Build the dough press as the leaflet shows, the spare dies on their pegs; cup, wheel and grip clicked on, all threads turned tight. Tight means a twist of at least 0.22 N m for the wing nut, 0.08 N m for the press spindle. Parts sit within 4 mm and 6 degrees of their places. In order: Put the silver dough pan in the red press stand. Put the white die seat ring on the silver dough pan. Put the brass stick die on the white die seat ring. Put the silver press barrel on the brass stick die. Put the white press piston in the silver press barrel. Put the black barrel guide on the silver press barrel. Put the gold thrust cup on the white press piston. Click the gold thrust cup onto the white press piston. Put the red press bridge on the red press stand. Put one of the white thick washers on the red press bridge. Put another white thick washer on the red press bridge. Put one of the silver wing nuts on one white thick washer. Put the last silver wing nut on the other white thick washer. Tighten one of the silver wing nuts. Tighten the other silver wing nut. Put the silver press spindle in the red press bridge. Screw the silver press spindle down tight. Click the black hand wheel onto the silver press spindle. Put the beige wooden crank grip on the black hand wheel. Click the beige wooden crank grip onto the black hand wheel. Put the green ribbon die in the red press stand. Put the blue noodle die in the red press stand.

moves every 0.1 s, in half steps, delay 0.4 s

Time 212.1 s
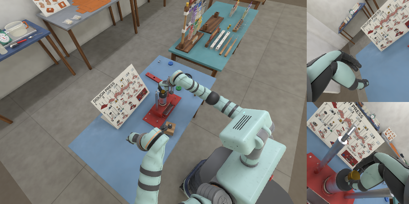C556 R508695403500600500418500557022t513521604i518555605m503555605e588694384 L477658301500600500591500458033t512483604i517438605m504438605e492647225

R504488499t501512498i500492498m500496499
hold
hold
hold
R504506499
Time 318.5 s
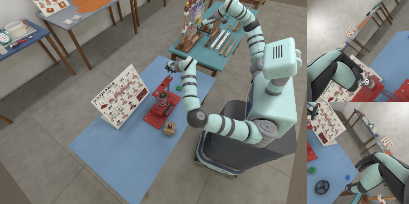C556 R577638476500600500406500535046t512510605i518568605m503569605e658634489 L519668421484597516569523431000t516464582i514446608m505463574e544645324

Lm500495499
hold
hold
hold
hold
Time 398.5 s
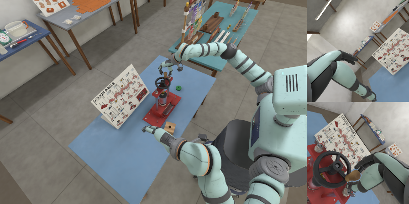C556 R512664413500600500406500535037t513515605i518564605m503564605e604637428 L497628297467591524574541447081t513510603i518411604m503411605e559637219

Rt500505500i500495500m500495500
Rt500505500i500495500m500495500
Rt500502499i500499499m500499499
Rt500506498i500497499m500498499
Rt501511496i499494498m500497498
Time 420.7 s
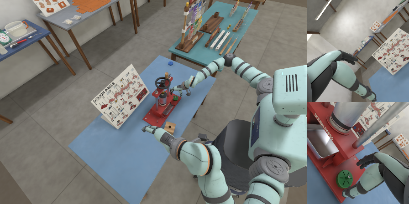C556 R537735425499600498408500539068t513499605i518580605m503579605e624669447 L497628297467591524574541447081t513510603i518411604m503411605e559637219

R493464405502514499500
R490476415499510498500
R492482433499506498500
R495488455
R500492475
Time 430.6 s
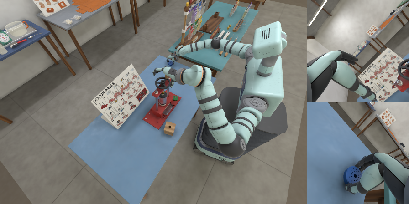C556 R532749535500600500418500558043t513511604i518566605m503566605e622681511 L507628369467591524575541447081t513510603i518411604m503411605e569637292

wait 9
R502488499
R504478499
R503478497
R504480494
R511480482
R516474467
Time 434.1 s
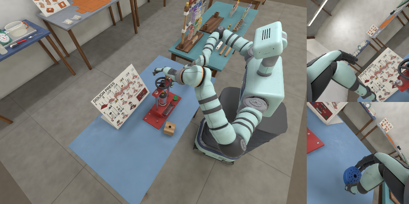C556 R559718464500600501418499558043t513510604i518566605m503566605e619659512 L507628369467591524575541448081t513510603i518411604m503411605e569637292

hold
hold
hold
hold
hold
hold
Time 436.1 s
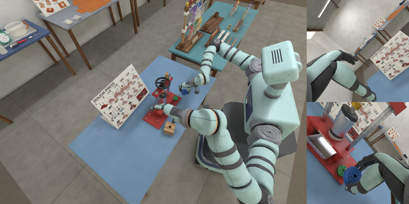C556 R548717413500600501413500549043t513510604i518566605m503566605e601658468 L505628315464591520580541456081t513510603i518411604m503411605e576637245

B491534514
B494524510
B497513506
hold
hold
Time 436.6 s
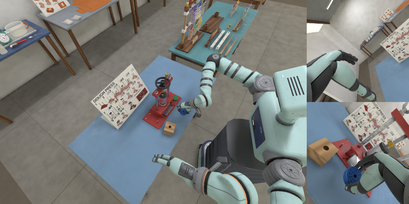C556 R542717372500600501409500541043t513510604i518566605m503566605e591658432 L508629270463591517583541463081t513510603i518411604m503411605e584637207

hold
hold
hold
hold
R503498501
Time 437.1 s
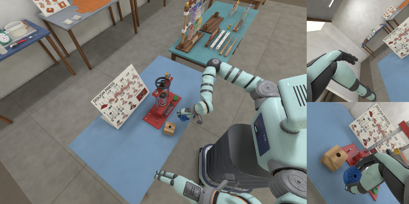C556 R541718363500600500408500539043t513510604i518566605m503566605e589659423 L509628261463591516584541464081t513510603i518411604m503411605e586637199

hold
hold
hold
hold
hold
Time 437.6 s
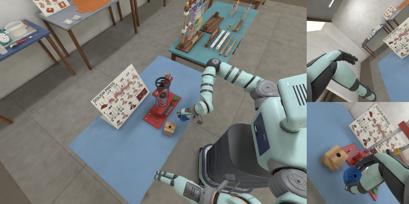C556 R542717363500600501408500539043t513510604i518566605m503566605e589658423 L509628261462591516584541464081t513510603i518411604m503411605e587637198

hold
hold
hold
hold
hold
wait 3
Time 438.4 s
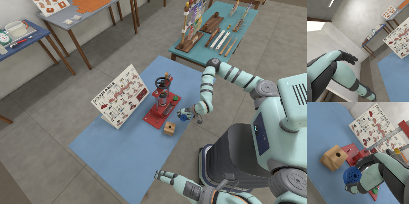C556 R542718363500600501408500539043t513510604i518566605m503566605e589658423 L509628261463591516584541464081t513510603i518411604m503411605e587637199

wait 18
R501496502
R490494501
R476490504500498500500
R453486505500496500500
R431482509500496500500
R412480513500496500500
R398484516499496503500
R394498517
R398516516501498502500
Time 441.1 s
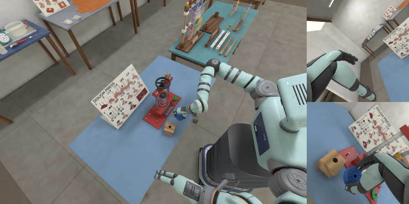C556 R533716364501600501407500538043t513510604i518566605m503566605e588659422 L509628261463591516584541464081t513510603i518411604m503411605e587637198

R412544513501498502500
R432568510499498504500
R458576508
R480574505
R495554504
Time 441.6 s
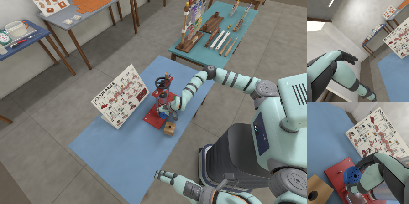C556 R505717368502600501406501535043t513510604i518566605m503566605e581664413 L509628261463591516584541464081t513510603i518411604m503411605e587637199

R503532501
R504514499
R503504501
hold
hold
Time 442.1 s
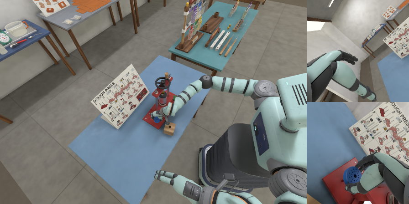C556 R496735369500600501406500535043t513510604i518566605m503566605e578676405 L509628261463591516584541464081t513510603i518411604m503411605e587637198

hold
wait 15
R503502503497498499500
R503504503
R501504504498500501500
R503504501
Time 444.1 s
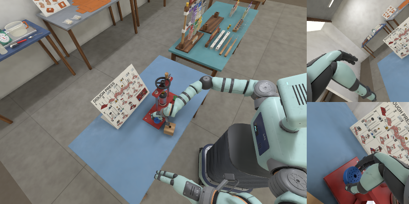C556 R496737369500600501406500535043t513510604i518566605m503566605e578678405 L509628261463591516584541464081t513510603i518411604m503411605e587637198

R503504501
R503502501
R503502501e496498495
R503504501e498498494
hold
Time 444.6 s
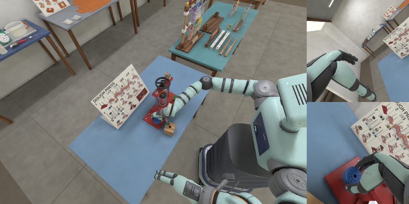C556 R496739370500600499406501534043t513510604i518566605m503566605e579679405 L509628261463591516584541464081t513510603i518411604m503411605e587637198

hold
hold
hold
hold
hold
hold
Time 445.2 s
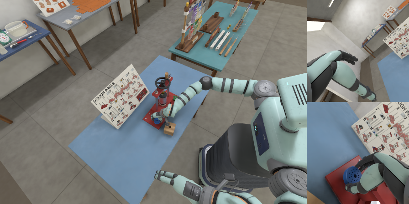C556 R496740370500600499406500534043t513510604i518566605m503566605e578678404 L509628261463591516584541464081t513510603i518411604m503411605e587637198

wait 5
R504502501
R504508501
R503516501
R503520501
R503518501
R503512501
R503506503
R503502503
hold
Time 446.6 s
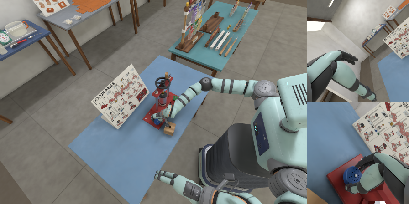C556 R496744370500600499406501534043t513510604i518566605m503566605e578681403 L509628261463591516584541464081t513510603i518411604m503411605e587637198

hold
hold
hold
hold
Rt501513499i499492499m501494499
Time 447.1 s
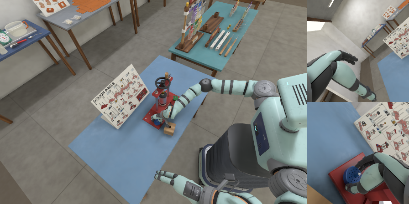C556 R496747370500600499406500534043t513510604i518566605m503565605e579682403 L509628261463591516584541464081t513510603i518411604m503411605e587637198

Rt500502500i500499500m500499500
Rt500499500i500501500m500501500
Rt500499500i500502500m500502500
Rt500499500i500502500m500502500
Rt500498500i500503500m500503500
Rt500494500i500507500m500508500
Rt500493500i500508500m500509500
Rt499496500
Rm500503500
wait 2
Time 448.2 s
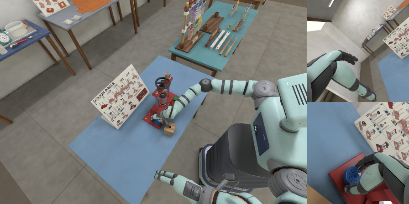C556 R496747370500600499406501534052t513506605i518571605m503570605e579682403 L509628261463591516584541464081t513510603i518411604m503411605e587637198

R504492501
R504482501
R503466501
R503442501
R511426501
R530416502
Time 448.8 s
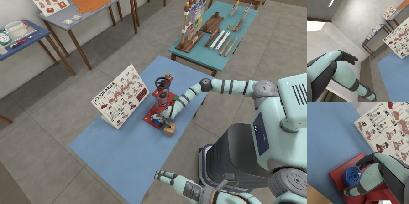C556 R496746370500600499406501534062t513502604i518577605m503577605e579682403 L509628261463591516584541464081t513510603i518411604m503411605e587637198

R553420507e518450547
R573434515
R587448527
R592460541
R591470551
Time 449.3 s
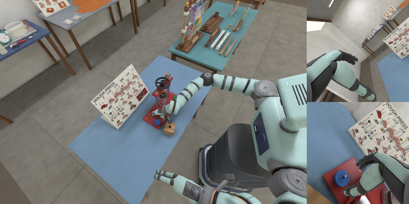C556 R501729370500600499406500534062t513502604i518577605m503577605e580674409 L509628261463591516584541464081t513510603i518411604m503411605e587637198

R588476559
R585480564
R584482569
R581482572
R581484572
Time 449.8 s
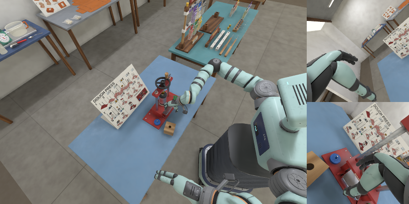C556 R524717380499600499406499534062t513502604i518577605m503577605e593663428 L509628261463591516584541464081t513510603i518411604m503411605e587637198

R577488567
R569490559
R554490547
R536492532
R521494518
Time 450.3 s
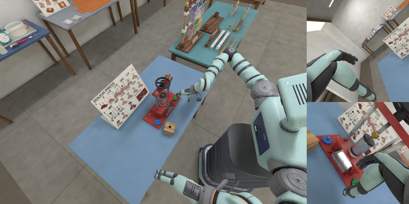C556 R546712399499600499406500534062t513502604i518577605m503577605e618656444 L509628261463591516584541464081t513510603i518411604m503411605e587637198

hold
R503498501
hold
hold
hold
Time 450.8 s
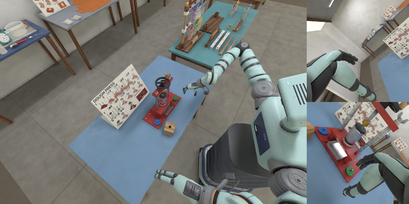C556 R557711408500600499406500534062t513502604i518577605m503577605e635649448 L509628261463591516584541464081t513510603i518411604m503411605e586637199

hold
hold
hold
hold
hold
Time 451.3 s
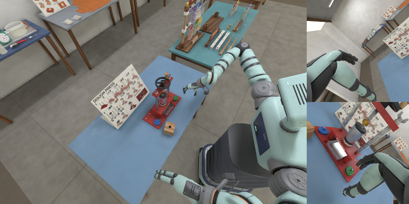C556 R557711408500600499406500534062t513502604i518577605m503577605e636649448 L509628261463591516584541464081t513510603i518411604m503411605e586637199

hold
hold
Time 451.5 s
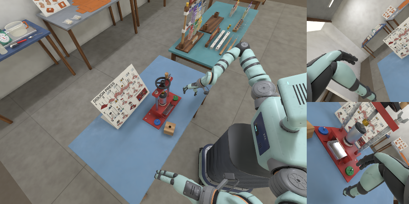C556 R557711408500600499406500534062t513502604i518577605m503577605e636649448 L509628261463591516584541464081t513510603i518411604m503411605e586637199

hold
hold
hold
hold
hold
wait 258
done
